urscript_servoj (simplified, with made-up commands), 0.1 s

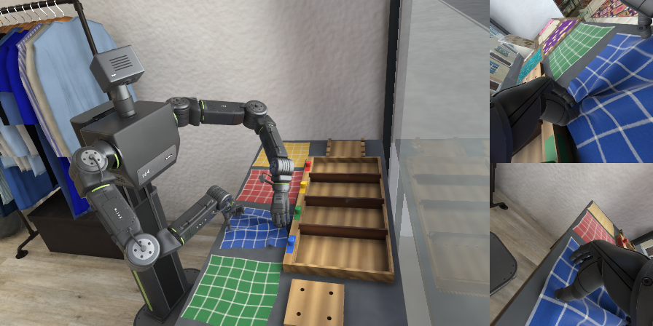R joints 45 19 -78 105 65 -63 -29, 328 90 27, 0 0 -100, -26 97 0, 60, tips 13 4 105, 17 76 106, 3 77 105, -11 77 102, -23 77 91. L joints 70 47 -97 92 100 -38 -41, 501 133 32, 0 0 -100, -26 97 0, 1, tips 13 -35 103, 17 -48 105, 3 -49 104, -11 -45 103, -24 -46 92. Torso joints 740. Base. Camera 991 -697 844, -50 71 -49, 85 50 -15
right: servoj([0.7869, 0.3297, -1.3557, 1.8363, 1.1353, -1.1011, -0.5050])
right: rq_move(65)
right: set_thumb([0.013, 0.004, 0.105])
right: set_index([0.017, 0.076, 0.106])
right: set_middle([0.003, 0.077, 0.105])
right: set_ring([-0.011, 0.077, 0.102])
right: set_little([-0.023, 0.077, 0.091])
left: servoj([1.2238, 0.8154, -1.6870, 1.6063, 1.7434, -0.6696, -0.7241])
left: rq_move(253)
left: set_thumb([0.013, -0.035, 0.103])
left: set_index([0.017, -0.048, 0.105])
left: set_middle([0.003, -0.049, 0.104])
left: set_ring([-0.011, -0.045, 0.103])
left: set_little([-0.024, -0.046, 0.092])
set_torso([0.740])
set_base([0.000, 0.000, 0.0000])

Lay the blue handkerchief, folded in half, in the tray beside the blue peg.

right: servoj([0.7817, 0.3288, -1.3591, 1.8293, 1.1317, -1.0949, -0.5103])
right: rq_move(71)
right: set_thumb([0.012, 0.004, 0.105])
right: set_index([0.017, 0.077, 0.106])
right: set_ring([-0.011, 0.075, 0.102])
right: set_little([-0.024, 0.076, 0.091])
left: rq_move(255)
left: set_thumb([0.013, -0.039, 0.102])
left: set_index([0.017, -0.045, 0.104])
left: set_middle([0.003, -0.047, 0.104])
left: set_little([-0.023, -0.046, 0.092])
set_base([0.000, 0.000, 0.0001])
